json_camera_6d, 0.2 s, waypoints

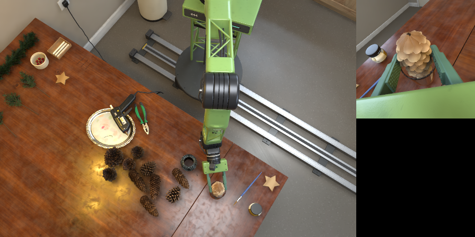R 186 334 1594, 14 99 6, -99 14 -3, 59. Base. Camera 1722, -3 -35 -94
{"arm": {"position": [0.186, 0.334, 1.594], "rotation": [0.037, 0.055, -0.998, -0.989, 0.143, -0.029], "gripper": 0.059}, "base": [0.000, 0.000, 0.000]}

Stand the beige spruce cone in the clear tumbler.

{"arm": {"position": [0.186, 0.334, 1.595], "rotation": [0.037, 0.056, -0.998, -0.989, 0.143, -0.029], "gripper": 0.050}, "base": [0.000, 0.000, 0.000]}
